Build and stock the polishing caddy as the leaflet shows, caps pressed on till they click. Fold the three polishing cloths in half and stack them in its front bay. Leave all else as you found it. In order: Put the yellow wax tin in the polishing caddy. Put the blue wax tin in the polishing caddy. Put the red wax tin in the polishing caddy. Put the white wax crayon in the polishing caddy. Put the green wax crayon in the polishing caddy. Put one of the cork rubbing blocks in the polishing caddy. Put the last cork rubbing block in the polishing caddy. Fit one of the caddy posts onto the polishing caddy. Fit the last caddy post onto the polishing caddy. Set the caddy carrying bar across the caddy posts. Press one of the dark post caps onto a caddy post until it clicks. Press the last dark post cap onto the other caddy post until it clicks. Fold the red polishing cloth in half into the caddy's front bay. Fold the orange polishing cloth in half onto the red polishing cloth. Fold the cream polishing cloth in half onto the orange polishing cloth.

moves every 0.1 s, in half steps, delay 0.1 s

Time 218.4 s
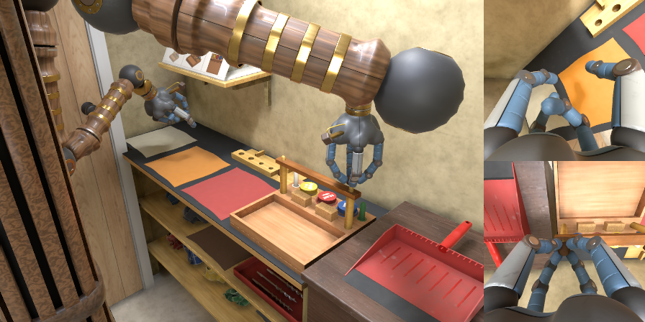C527 R564632478500600500513500599019t500480678i519500678m500519678r481500678e552542376 L432640617544577547574499432077t500567679i532500679m500470679r526500614e364620492

R497508500i470497480m501472482r531501480
R497506500
R497504500
R497504500
R497504500
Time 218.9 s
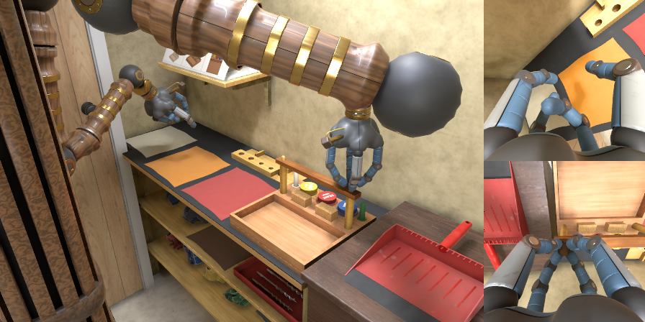C527 R564635478500600500513500599019t500480678i519500678m500519678r480500678e552543377 L432640617544577547574499432077t500567679i532500679m500470679r526500614e364620492

R499504499
R499504499
R497504500
R497504500
R497504500
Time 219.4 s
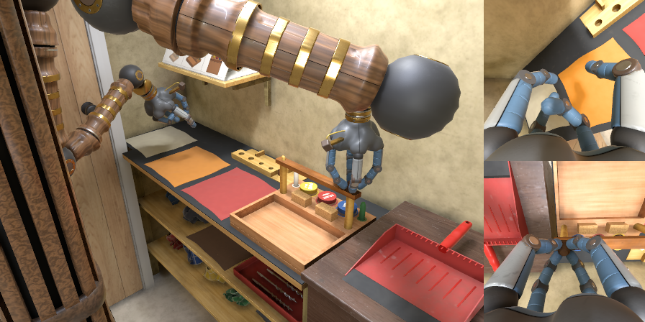C527 R564636478500600500513500599019t500480678i519500678m500519678r480500678e552544377 L432640617544577547574499432077t500567679i532500679m500470679r526500614e364620492

R496504499
R497502500
R497502500
R497506500
hold
R497498500
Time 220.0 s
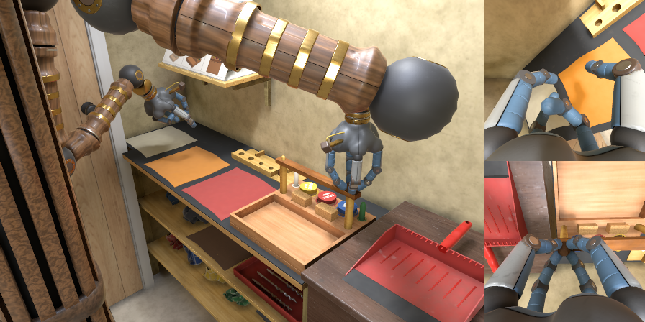C527 R564637478500600500513500599019t500480678i519500678m500519678r481500678e551545377 L432640617544576547574499432077t500567679i532500679m500470679r526500614e364620492

hold
hold
hold
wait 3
R499506499
R499510499
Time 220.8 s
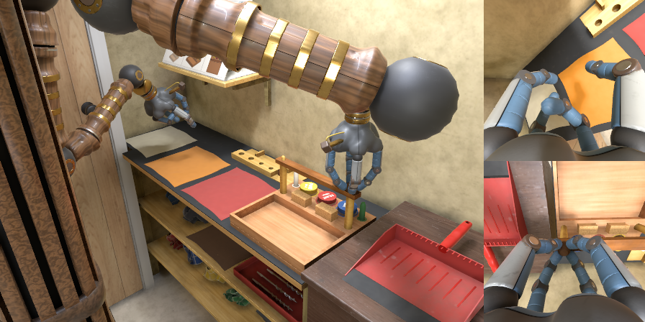C527 R564637478500600500513500599019t500480678i519499678m500519678r481500678e551545377 L432640617544576547574499432077t500567679i532500679m500470679r526500614e364620492

R497514500
R497516500
hold
R499516499i470501480m500471480r530500480
R499518499
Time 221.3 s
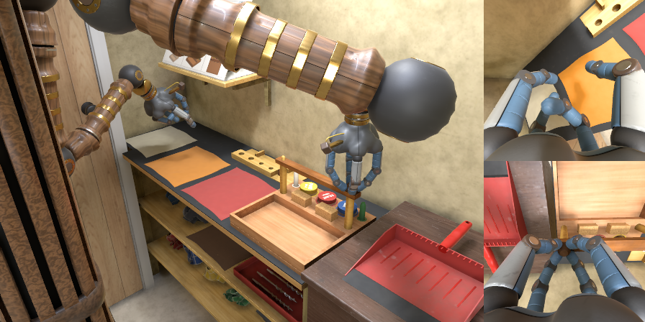C527 R564638478500600500513500599019t500480678i519499678m500519678r481500678e551545377 L432640617544576547574499432077t500567679i532500679m500470679r526500614e364620492

R497518500
hold
R497520500
hold
hold
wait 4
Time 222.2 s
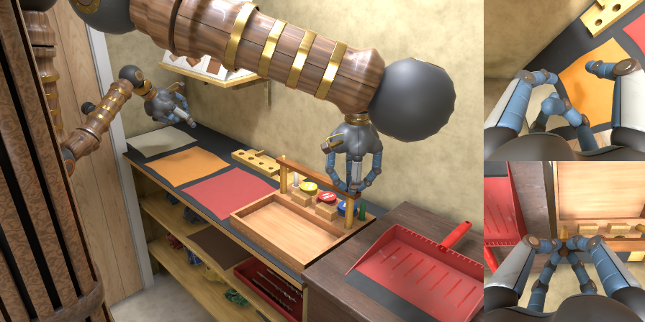C527 R564638478500600500513500599018t500481678i518500678m500518677r481500678e551545377 L432640617544576547574499432077t500567679i532500679m500470679r526500614e364620493

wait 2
R496516499
R496512499
R499508499
R499504499
R496502499
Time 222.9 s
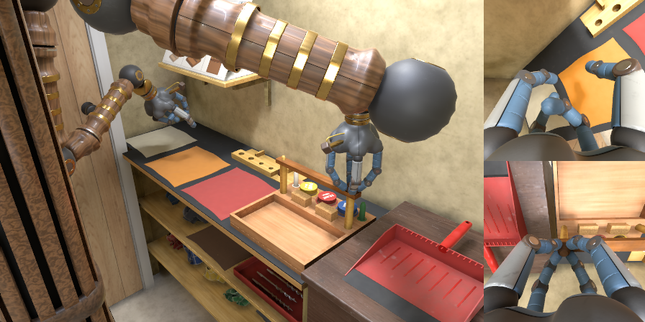C527 R564638478500600500513500599019t500481678i518500678m499519677r481499678e551545377 L432640617544577547574499432077t500567679i532500679m500470679r526500614e364620493

R496500499
hold
R497498500
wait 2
Rt500510494i484500491m501484491r516501491
Rt500499500i499500500m500499500r501500500
Ri501500500m500501500r499500500
Rt500499500i501500500m500501500r499500500
Rt500499499i502500499m500502499r499500499
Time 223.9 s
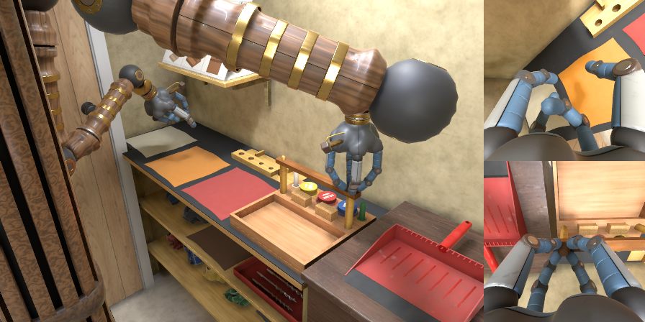C527 R564638478500600500513500599023t500478678i520500679m499521678r478499679e551545377 L432640617544576547574499432077t500567679i532500679m500470679r526500614e364620492

Rt500498499i502500499m500502499r498500499
Ri502500499
hold
Rt500499501i503500501m501502501r498500501
Rt500499501m501502501r498501501
Rt500498501i503500501m501503501
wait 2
R497492500t500494500i506500500m500506500r493500500
R497486500t500489500i511500500m500511500r485500500
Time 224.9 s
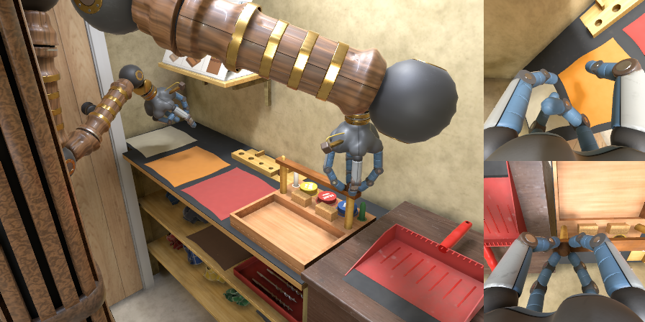C527 R564638478500600500513500599032t500474678i526500679m500526678r475500679e551545377 L432640617544577547574499432077t500567679i532500679m500470679r526500614e364620492

R497474500t500487500i514500500m500514500r485500500
R496464499r490500501
R497456500
R497454500r499500500
R497470500e507480501
